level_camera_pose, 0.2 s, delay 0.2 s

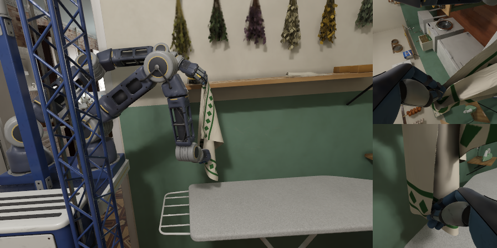R 34 388 893, -26 61 75, 95 0 33, 0, tips 11 44 103, 18 45 106, 4 30 101, -11 38 102. L 70 33 883, 72 63 30, -39 0 92, 0, tips 10 -39 103, 18 -40 105, 2 -44 107, -9 -38 100. Camera 1470, -2 24 97, 100 7 0
R508597473474561575595500533000t500500500i500500500m500500500r500500500 L517508471572563530461500592000t500500500i500500500m500500500r500500500

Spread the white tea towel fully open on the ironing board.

Rt508535475i497474486m501497497 Lt508467478i496523487m503517490r499500500
